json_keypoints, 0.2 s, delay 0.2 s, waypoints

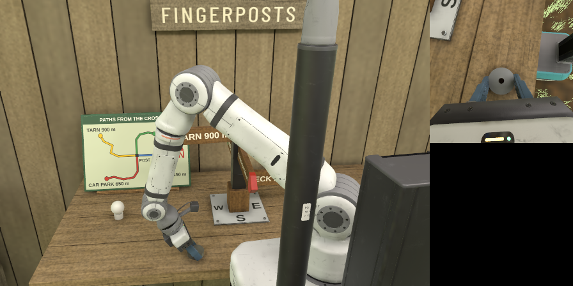R 326 288 15, 9 -50 -86, -98 -18 0, 49. Base. Camera -523 367 752, 90 -15 -40, -17 -99 0
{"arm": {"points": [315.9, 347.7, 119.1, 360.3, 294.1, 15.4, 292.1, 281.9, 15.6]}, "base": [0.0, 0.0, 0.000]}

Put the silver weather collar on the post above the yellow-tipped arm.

{"arm": {"points": [318.9, 345.1, 132.0, 358.5, 290.5, 28.3, 299.8, 280.5, 28.3]}}
